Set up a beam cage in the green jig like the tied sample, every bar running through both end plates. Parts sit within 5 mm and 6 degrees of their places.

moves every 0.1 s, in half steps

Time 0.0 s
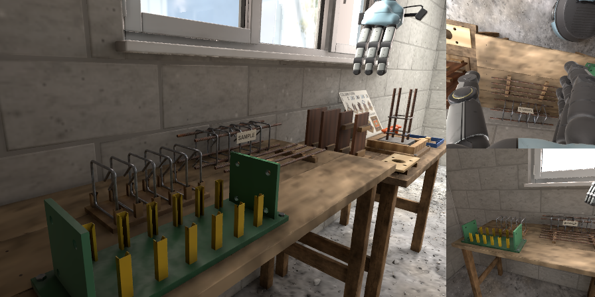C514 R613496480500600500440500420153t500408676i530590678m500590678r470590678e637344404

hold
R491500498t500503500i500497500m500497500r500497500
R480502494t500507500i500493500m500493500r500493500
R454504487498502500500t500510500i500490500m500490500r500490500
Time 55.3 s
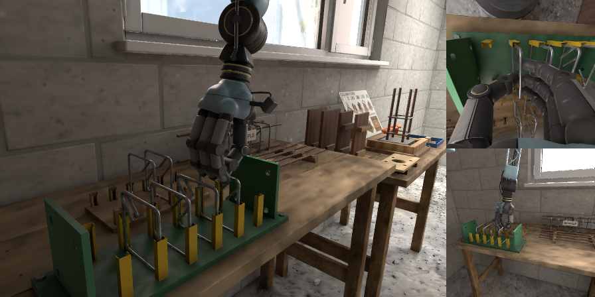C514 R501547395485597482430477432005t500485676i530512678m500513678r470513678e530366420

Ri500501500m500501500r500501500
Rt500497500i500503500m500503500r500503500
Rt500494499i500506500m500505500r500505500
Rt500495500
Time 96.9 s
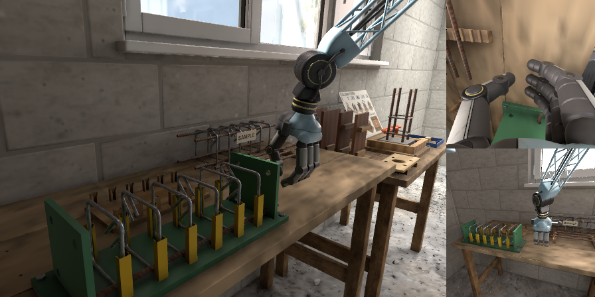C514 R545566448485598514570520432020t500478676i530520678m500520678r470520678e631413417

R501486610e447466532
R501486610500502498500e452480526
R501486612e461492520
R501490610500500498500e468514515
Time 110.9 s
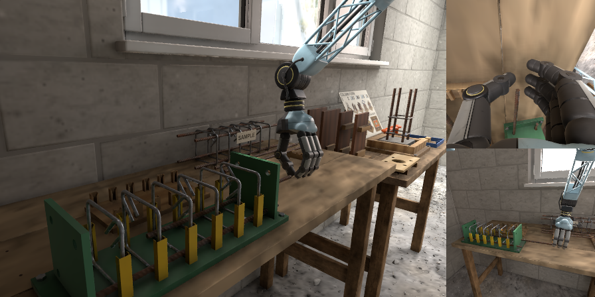C514 R559571469507597478572479434018t500478676i530520678m500519678r470519678e612423425

R500500500500500500500
hold
hold
R499500488
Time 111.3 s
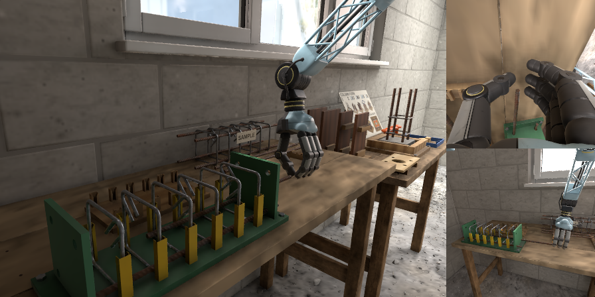C514 R559571469507597478572479434018t500478676i530520678m500519678r470519678e612423425

R501500475
R497498468
R491498469
R480500465
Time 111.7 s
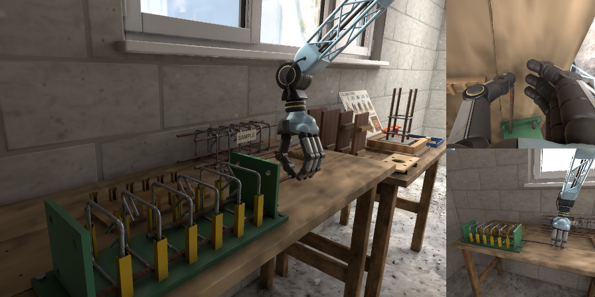C514 R558571463507597478572480433018t500478676i530520678m500519678r470519678e613420425

R469500462
R457500452e491492504
R447500444e483498508
R444500438
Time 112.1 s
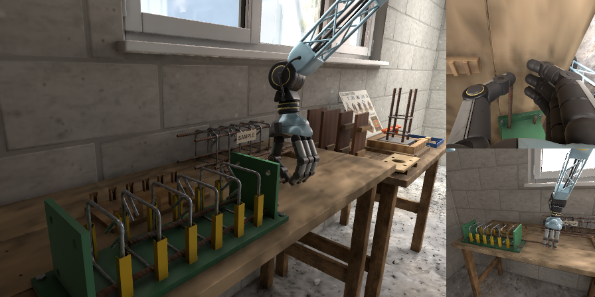C514 R550571454508597478572480433018t500478676i530520678m500519678r470519678e611419426

R442500439
R442500439
R444502440
R452500449
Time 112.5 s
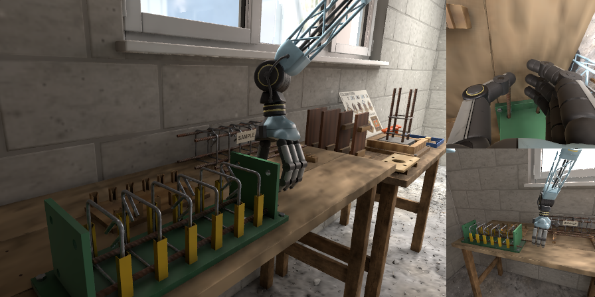C514 R540571443508597478572479433018t500478676i530520678m500519678r470519678e605417428

R462500457t500500499
R473500471
R481500479
R490500490
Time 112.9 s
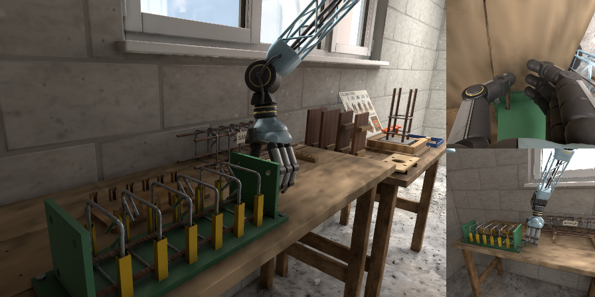C514 R533571435508597478572479433018t500479675i530520678m500519678r470519678e600416429

hold
hold
hold
Rt500500501
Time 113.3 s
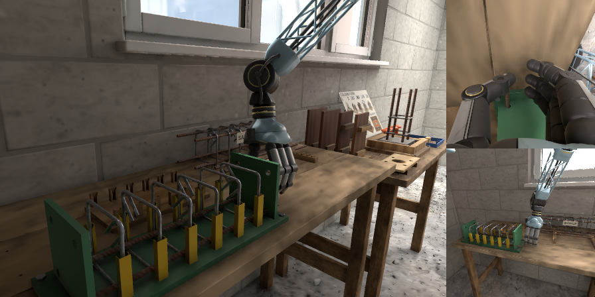C514 R532571434508597478572479433018t500478675i530520678m500519678r470519678e600417429

hold
R495500495
R487500488
R475500479e488504502
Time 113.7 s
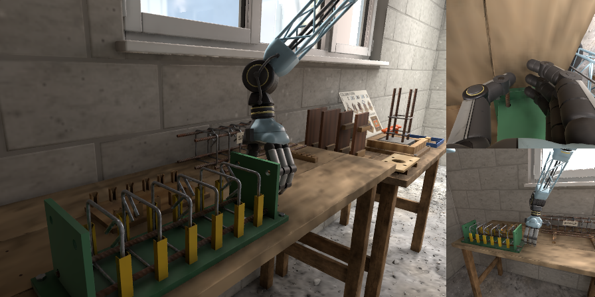C514 R531571433507597478572479433018t500479676i530520678m500519678r470519678e599417430

R467498472
R471500471
R479500480t500499500
R490500490
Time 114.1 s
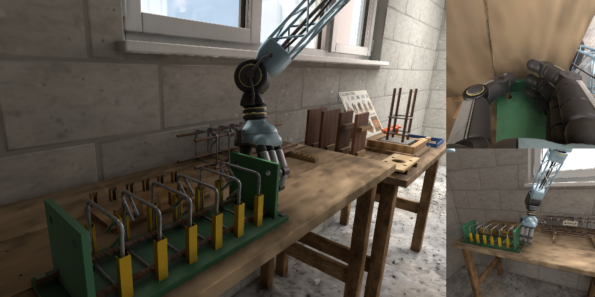C514 R525571428508597478572479433017t500479676i530520678m500519678r470519678e596417430

hold
hold
hold
hold
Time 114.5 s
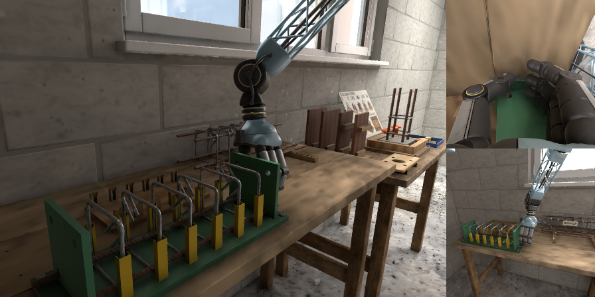C514 R525571428508597478572479433018t500478676i530520678m500519678r470519678e595417430

R510494508t500498500i500501500m500501500r500501500
R519488523t500499500
R532480546502500502500
R539476567505502503500
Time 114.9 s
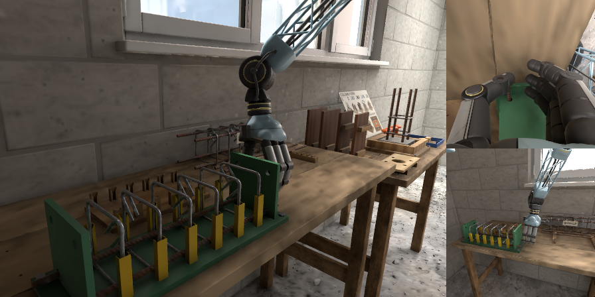C514 R530569434507598479572480433020t500477676i530520678m500520678r470520678e598415430

R534478591511502506500e543484489
R522484604516502509500
R515486611519502510500
R514486612521502512500
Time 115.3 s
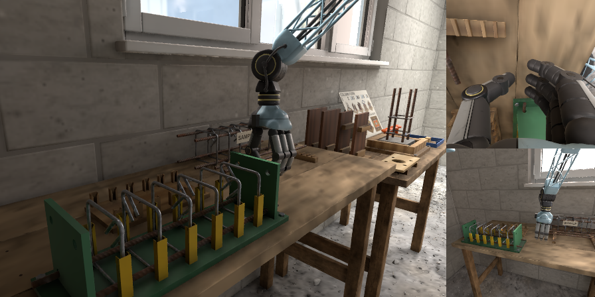C514 R534566453502599488572490431020t500477676i530520678m500520678r470520678e605413428

R512486612521502512500
R512488612521500512500
R512490612521500510500
R514490612521502510500
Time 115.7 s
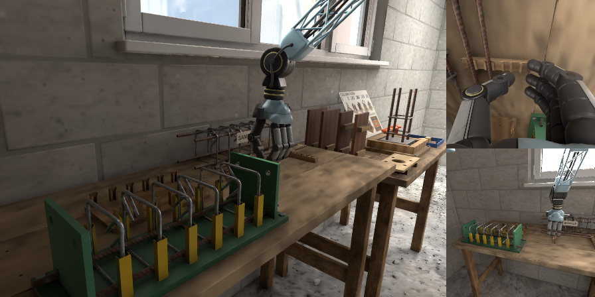C514 R536563479493600503571507430020t500477676i530520678m500520678r470520678e609414427

R515494611518502508500
R519500608514500507500
R522506602509500506500
R522510592507500505500
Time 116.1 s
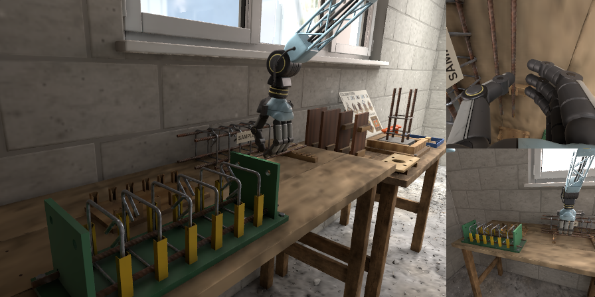C514 R541563501488599510570516431020t500477676i530520678m500520678r470520678e609421426

R518510568
R511508543
R504504520
hold
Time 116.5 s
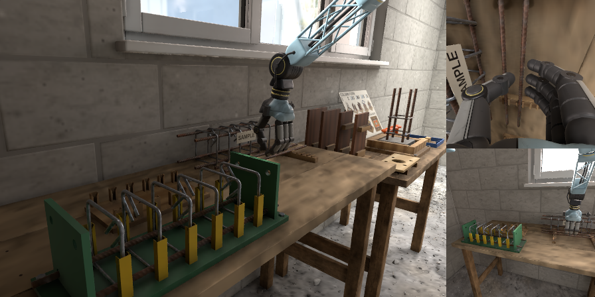C514 R543564509487599511570517431020t500477676i530520678m500520678r470520678e607427426

hold
hold
R503506505
R508514510
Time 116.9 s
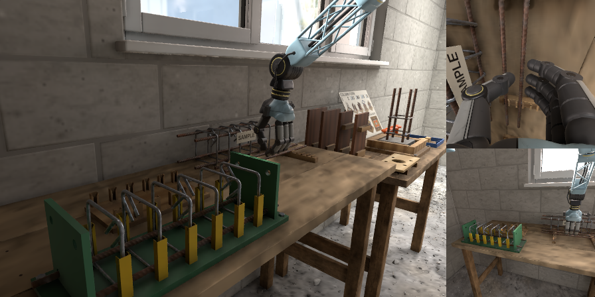C514 R543565510487598512570517431020t500477676i530520678m500520678r470520678e606427426

R514526516
R516534517t500502500i500498500m500497500r500499500
R515532515t500505500i500495500m500494500r500496500
R511524512t500505500
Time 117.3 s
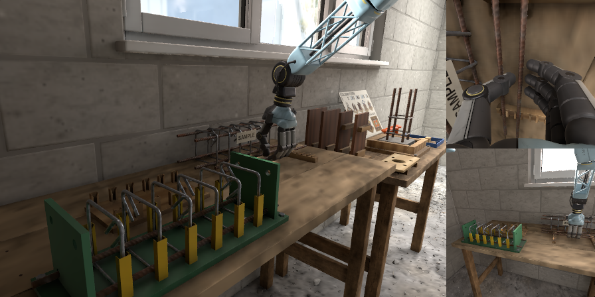C514 R546571513487599511570517431014t500479676i530518678m500517679r470519678e604434426

R505512505t500505500i500495500m500494499r500496500
Rt500505500i500495500m500494499r500496500
Rt500505500i500495500m500494500r500496500
Rt500500499i500495500m500499500r500496500
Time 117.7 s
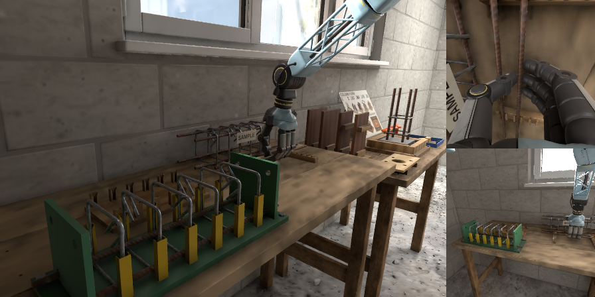C514 R547572514487598512570517431007t500483677i530513679m500513679r470514678e604436425

R500500500t500499499i500500499m500500499r500496500
Ri500500499r500495500
Rt500512496i500495498m500493498r500497499
Rt500522491i500489496m500488496r500493496
Rt500529486i500485494m500484494r500489494
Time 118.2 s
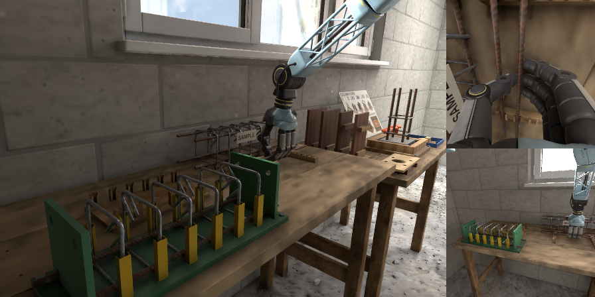C514 R547572514487598512570517431005t500484676i530512678m500512678r470512678e604436425

Rt500526487r500488494
R500496500r500487494
R500484500
R502470498
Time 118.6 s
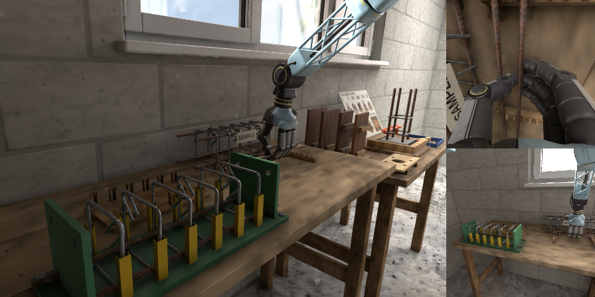C514 R547571514487598512570517431004t500485675i530512678m500512678r470512678e604435426

R508452488
R517442474
R531450453
R543464432500498500500e574446480
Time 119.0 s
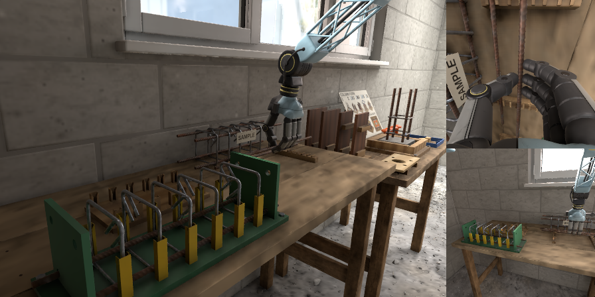C514 R551561507488598512570517431004t500485675i530512678m500512678r470512678e612424425

R553474415
R560476406
R561476401
R561476401
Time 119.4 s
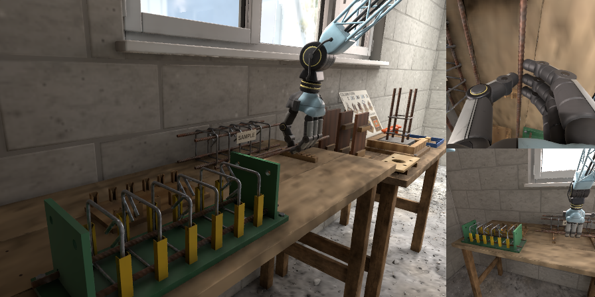C514 R563557488488598513571518432004t500485675i530512678m500512678r470512678e628411418

R561474403
R561474401
R557476402e562450454
R547478404t500524488i500485494m500483493e556458455
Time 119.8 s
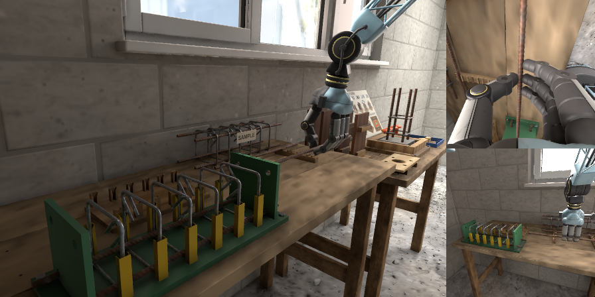C514 R575552468487598513571518432004t500485675i530512678m500512678r470512678e641399410

R521484408
R492488416498500500500
R475494438
R476496462
